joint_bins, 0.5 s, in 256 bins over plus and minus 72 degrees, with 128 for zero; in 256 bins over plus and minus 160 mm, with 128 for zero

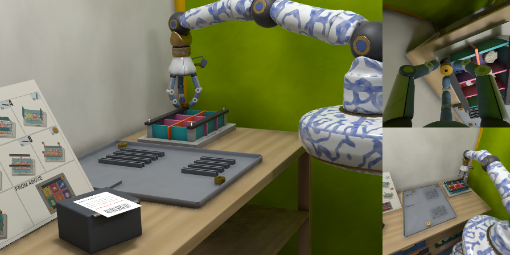R joints 21 71 19 34 -19 77 -136, 683 -179 883, 0 1 -100, -59 81 1, 36, tips 0 -26 147, 23 13 146, -22 13 147. Torso joints 538. Base. Camera -255 1605 1286, 44 -86 -24, -89 -45 -4

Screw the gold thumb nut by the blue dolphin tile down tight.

128 130 128 125 128 130 125 49 128 132 128 125 126 128 132 125 128 128 128 128 128
